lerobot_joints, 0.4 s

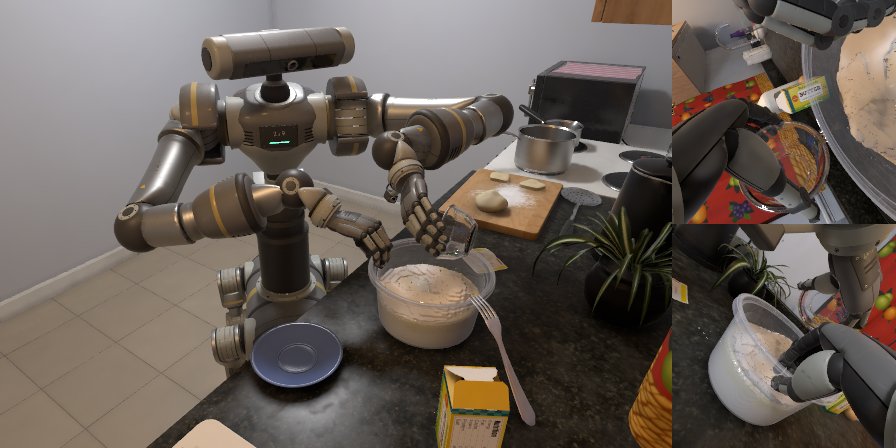R joints 89 21 -72 112 -139 53 -143, 593 148 99, 24 35 -91, 52 75 42, 1, tips 13 38 103, 17 52 105, 4 50 105, -11 53 102, -24 55 91. L joints 123 59 -100 126 27 -75 14, 671 241 181, 59 67 -46, -75 67 0, 81, tips 12 11 103, 18 -89 104, 3 -87 106, -10 -84 102, -23 -83 88. Torso joints 186. Camera 1284 -50 551, -87 15 -47, 18 98 -1
{"right_j1.pos": 88.7, "right_j2.pos": 20.7, "right_j3.pos": -71.5, "right_j4.pos": 111.5, "right_j5.pos": -139.4, "right_j6.pos": 53.0, "right_j7.pos": -143.4, "right_grip.pos": 1, "right_thumb_x.pos": 12.8, "right_thumb_y.pos": 37.6, "right_thumb_z.pos": 103.2, "right_index_x.pos": 17.4, "right_index_y.pos": 51.8, "right_index_z.pos": 104.9, "right_middle_x.pos": 3.8, "right_middle_y.pos": 50.3, "right_middle_z.pos": 104.5, "right_ring_x.pos": -10.9, "right_ring_y.pos": 53.3, "right_ring_z.pos": 101.8, "right_little_x.pos": -23.9, "right_little_y.pos": 55.1, "right_little_z.pos": 91.4, "left_j1.pos": 123.4, "left_j2.pos": 58.5, "left_j3.pos": -100.1, "left_j4.pos": 126.2, "left_j5.pos": 27.1, "left_j6.pos": -74.8, "left_j7.pos": 14.4, "left_grip.pos": 100, "left_thumb_x.pos": 11.6, "left_thumb_y.pos": 11.1, "left_thumb_z.pos": 103.0, "left_index_x.pos": 17.7, "left_index_y.pos": -88.8, "left_index_z.pos": 104.1, "left_middle_x.pos": 3.4, "left_middle_y.pos": -86.7, "left_middle_z.pos": 105.8, "left_ring_x.pos": -10.5, "left_ring_y.pos": -83.9, "left_ring_z.pos": 102.5, "left_little_x.pos": -23.1, "left_little_y.pos": -83.2, "left_little_z.pos": 87.8, "t1.pos": 186.3}

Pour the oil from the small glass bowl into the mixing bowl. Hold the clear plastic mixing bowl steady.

{"right_j1.pos": 88.8, "right_j2.pos": 20.7, "right_j3.pos": -71.5, "right_j4.pos": 111.7, "right_j5.pos": -139.4, "right_j6.pos": 53.5, "right_j7.pos": -143.1, "right_grip.pos": 0, "right_thumb_x.pos": 14.5, "right_thumb_y.pos": 53.8, "right_thumb_z.pos": 96.1, "right_index_x.pos": 16.8, "right_index_y.pos": 39.6, "right_index_z.pos": 100.3, "right_middle_x.pos": 3.8, "right_middle_y.pos": 46.6, "right_middle_z.pos": 102.9, "right_ring_x.pos": -10.0, "right_ring_y.pos": 49.3, "right_ring_z.pos": 100.3, "right_little_x.pos": -24.1, "right_little_y.pos": 52.6, "right_little_z.pos": 90.9, "left_j1.pos": 123.4, "left_j2.pos": 58.5, "left_j3.pos": -100.1, "left_j4.pos": 126.3, "left_j5.pos": 27.1, "left_j6.pos": -74.9, "left_j7.pos": 14.4, "left_grip.pos": 88, "left_thumb_x.pos": 10.6, "left_thumb_y.pos": -13.9, "left_thumb_z.pos": 107.0, "left_index_x.pos": 16.7, "left_index_y.pos": -76.8, "left_index_z.pos": 107.0, "left_middle_x.pos": 4.0, "left_middle_y.pos": -76.5, "left_middle_z.pos": 106.2, "left_ring_x.pos": -9.7, "left_ring_y.pos": -79.4, "left_ring_z.pos": 103.2, "left_little_x.pos": -23.2, "left_little_y.pos": -83.2, "left_little_z.pos": 87.7, "t1.pos": 186.4}
